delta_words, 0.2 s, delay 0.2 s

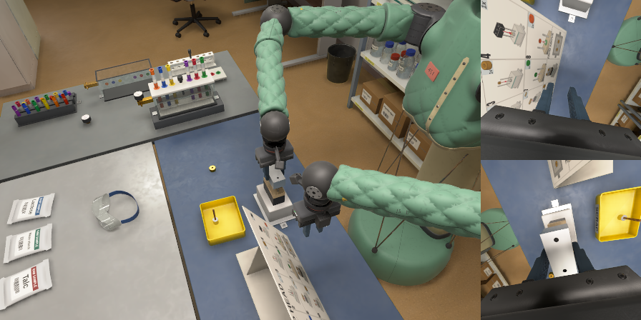R 56 876 754, 0 100 0, -94 0 -33, 43. L 143 825 506, 0 100 0, 94 0 33, 29. Camera 1863, -5 73 68, 100 6 0

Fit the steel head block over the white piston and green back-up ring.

R left 2 down 1 close 11 L right 0 tipaway 0
